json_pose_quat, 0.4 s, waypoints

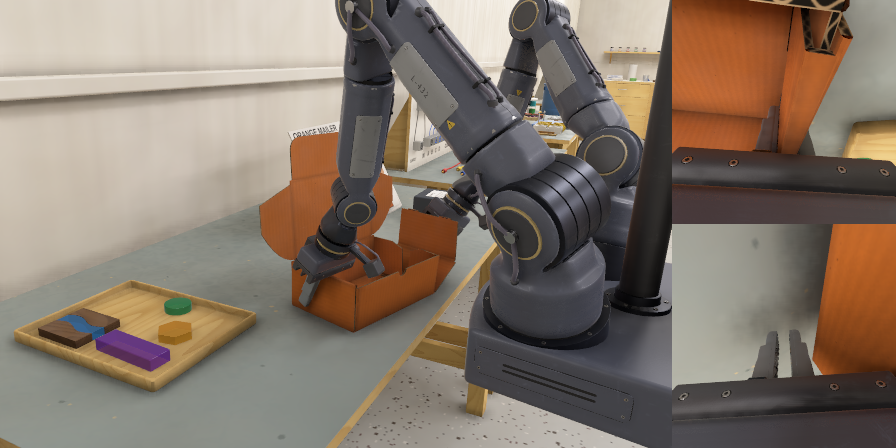R 434 -214 38, 47 33 -82, 11 90 42, 12. L 477 126 30, 43 -5 -90, 10 99 0, 10. Base. Camera -119 885 462, 56 -78 -29, -81 -59 2
{"right": {"position": [0.434, -0.214, 0.038], "rotation": [0.224, 0.105, 0.949, 0.197], "gripper": 0.012}, "left": {"position": [0.477, 0.126, 0.030], "rotation": [0.222, 0.049, 0.974, -0.013], "gripper": 0.010}, "base": [0.000, 0.000, 0.000]}

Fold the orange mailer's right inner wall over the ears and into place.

{"right": {"position": [0.434, -0.197, 0.073], "rotation": [0.190, 0.100, 0.954, 0.208], "gripper": 0.064}, "left": {"position": [0.478, 0.126, 0.027], "rotation": [0.224, 0.047, 0.973, -0.012], "gripper": 0.008}}
